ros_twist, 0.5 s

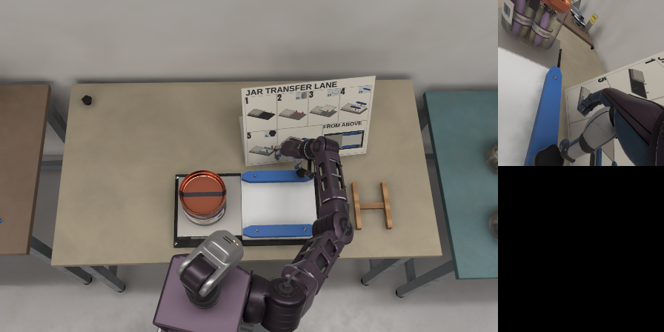R 573 -110 85, -1 0 -100, 27 96 0, 55, tips 19 6 102, 19 73 105, 6 74 105, -9 34 55, -18 33 50. Base. Camera -84 -95 1608, 37 6 -93, 23 -97 3

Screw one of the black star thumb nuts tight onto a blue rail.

twist: {linear: {x: -0.051, y: -0.066, z: 0.000}, angular: {x: 0.00, y: 0.00, z: 0.17}}
gripper: {position: 0.067}
thumb: {thumb_x: -0.003, thumb_y: 0.000, thumb_z: 0.000}
index: {index_x: 0.000, index_y: 0.000, index_z: 0.000}
middle: {middle_x: 0.000, middle_y: 0.000, middle_z: 0.000}
ring: {ring_x: 0.000, ring_y: 0.000, ring_z: 0.000}
little: {little_x: 0.000, little_y: 0.000, little_z: 0.000}
cmd_vel: {linear: {x: 0.000, y: 0.001}, angular: {z: 0.005}}
